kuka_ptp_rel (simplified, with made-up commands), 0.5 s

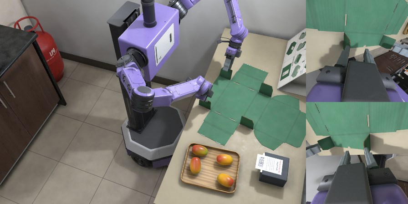R joints 117 44 52 123 -58 -44 77, 408 -54 903, 3 48 -88, -4 -87 -48, 46. L joints 134 58 30 121 -38 -52 42, 423 179 903, -1 -48 -88, -5 -87 48, 46. Torso joints 720. Base. Camera 786 -1059 2251, -36 49 -79, 86 51 -7

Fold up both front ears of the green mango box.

R: PTP_REL {A1 -3.95, A2 -11.16, A3 0.05, A4 -4.66, A5 -6.70, A6 6.93, A7 6.63}
R: GRIP(46.4)
L: PTP_REL {A1 -7.17, A2 -9.25, A3 3.36, A4 0.19, A5 -5.03, A6 11.10, A7 3.41}
L: GRIP(46.4)
SET_torso({t1 1.4})
